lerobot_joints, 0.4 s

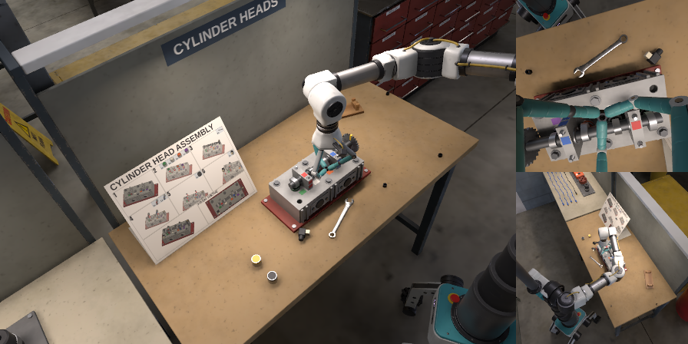R joints 77 21 -77 69 -104 94 -151, 606 -36 974, -1 0 -100, 96 29 -1, 8, tips 0 -10 165, 9 5 167, -9 5 167. Torso joints 440. Base. Camera 398 783 1952, 32 -58 -75, -92 -38 -10
{"j1.pos": 77.4, "j2.pos": 21.4, "j3.pos": -76.7, "j4.pos": 69.3, "j5.pos": -104.2, "j6.pos": 93.9, "j7.pos": -150.9, "grip.pos": 5, "thumb_x.pos": 0.0, "thumb_y.pos": -10.0, "thumb_z.pos": 165.5, "index_x.pos": 9.0, "index_y.pos": 5.5, "index_z.pos": 166.7, "middle_x.pos": -9.4, "middle_y.pos": 5.1, "middle_z.pos": 166.6, "t1.pos": 440.2, "forward.pos": 0.0, "left.pos": 0.0, "turn_left.pos": 0.0}

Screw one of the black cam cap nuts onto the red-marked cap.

{"j1.pos": 79.3, "j2.pos": 13.2, "j3.pos": -77.1, "j4.pos": 54.0, "j5.pos": -105.2, "j6.pos": 91.7, "j7.pos": -159.6, "grip.pos": 0, "thumb_x.pos": 0.0, "thumb_y.pos": -3.0, "thumb_z.pos": 161.8, "index_x.pos": -1.2, "index_y.pos": -0.3, "index_z.pos": 160.3, "middle_x.pos": 1.0, "middle_y.pos": -0.3, "middle_z.pos": 160.3, "t1.pos": 440.2, "forward.pos": 0.0, "left.pos": -0.1, "turn_left.pos": 0.0}
